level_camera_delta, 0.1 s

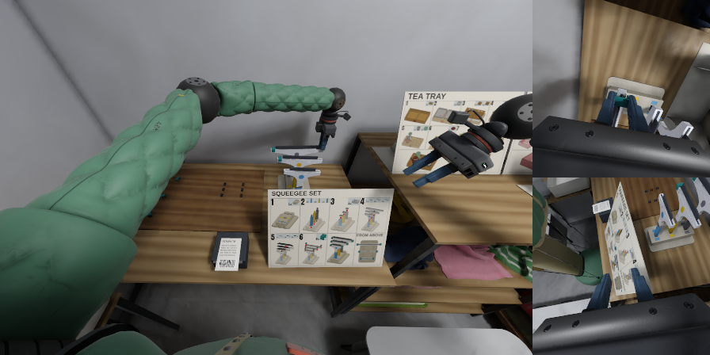R 391 321 346, -62 79 1, 2 0 100, 36. L 260 459 712, 0 100 0, -1 0 -100, 22. Base. Camera 696, 0 68 73, 100 1 0

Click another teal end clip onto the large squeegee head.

R500500500500500500500 L500506500500500500478 B500500500
